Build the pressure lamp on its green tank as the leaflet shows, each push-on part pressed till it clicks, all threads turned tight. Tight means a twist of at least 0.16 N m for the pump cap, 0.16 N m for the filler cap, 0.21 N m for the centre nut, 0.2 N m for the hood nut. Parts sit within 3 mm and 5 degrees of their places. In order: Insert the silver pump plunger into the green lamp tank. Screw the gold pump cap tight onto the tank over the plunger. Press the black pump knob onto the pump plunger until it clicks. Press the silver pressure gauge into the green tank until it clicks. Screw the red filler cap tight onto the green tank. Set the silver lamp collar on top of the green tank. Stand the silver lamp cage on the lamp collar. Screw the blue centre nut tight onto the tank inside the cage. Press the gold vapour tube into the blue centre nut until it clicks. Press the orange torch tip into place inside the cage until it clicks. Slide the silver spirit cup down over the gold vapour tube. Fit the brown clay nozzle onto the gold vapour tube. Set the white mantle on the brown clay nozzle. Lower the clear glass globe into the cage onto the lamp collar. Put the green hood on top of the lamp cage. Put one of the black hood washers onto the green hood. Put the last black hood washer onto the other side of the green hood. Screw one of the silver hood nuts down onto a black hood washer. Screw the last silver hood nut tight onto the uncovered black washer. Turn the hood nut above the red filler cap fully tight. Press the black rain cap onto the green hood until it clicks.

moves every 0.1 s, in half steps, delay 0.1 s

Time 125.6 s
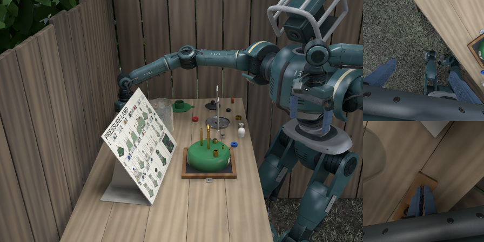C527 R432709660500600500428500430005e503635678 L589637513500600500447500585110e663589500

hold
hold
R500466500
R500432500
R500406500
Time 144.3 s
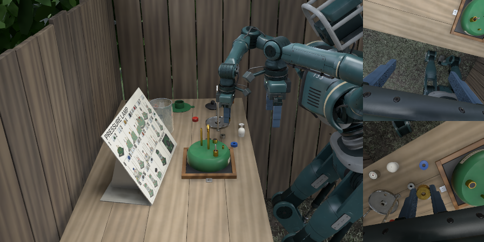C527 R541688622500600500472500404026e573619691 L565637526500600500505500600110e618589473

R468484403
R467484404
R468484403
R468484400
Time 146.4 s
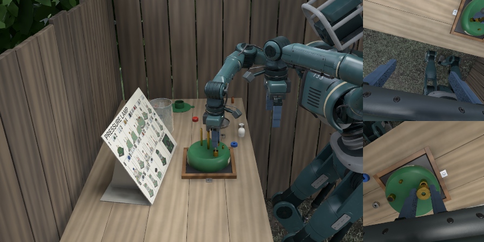C527 R526688574501600500472500404026e560624640 L565637526500600500505500600110e618589473

R500512500
R500512500
R500510500
R500510500
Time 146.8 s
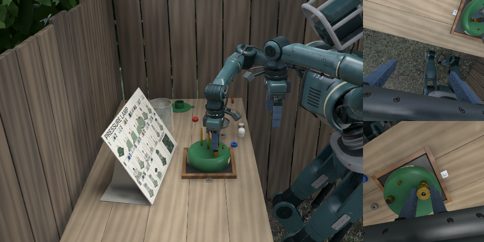C527 R526691574501600500472500404026e560625640 L565637526500600500505500600110e618589473

R500510500
R500510500
R500510500
R500510500
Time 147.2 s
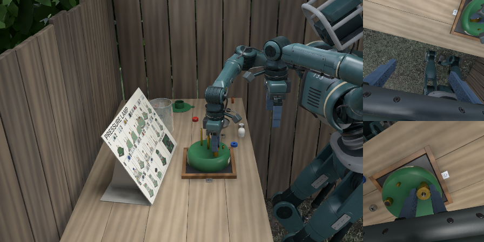C527 R526693574501600500472500404026e560626640 L565637526500600500505500600110e618589473

R500510500
R500512500
R500510500
hold
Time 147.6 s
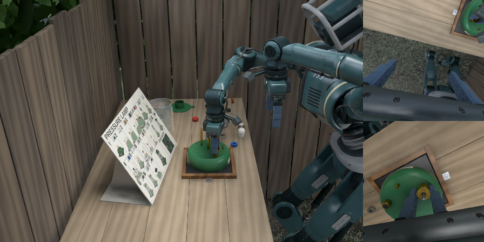C527 R526695574501600500472500404026e559627640 L565637526500600500505500600110e618589473

hold
R500502500500540500506
R500502500500578500500
R500502500500594500500
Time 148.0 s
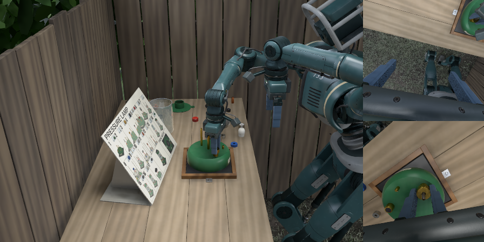C527 R526695574500600499454500411027e559627640 L565637526500600500505500600110e618589473

R500502500500596500500
R500502500501596498500e504484495
R500502500501594498500
R500502500501596498500
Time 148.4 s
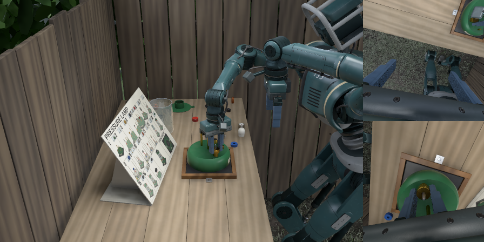C527 R526695573500600499404500471027e560624639 L565637526500600500505500600110e618589473

R500502500501596498500
R500502500501594498500
R500502500501582498510
R502502501500514500505
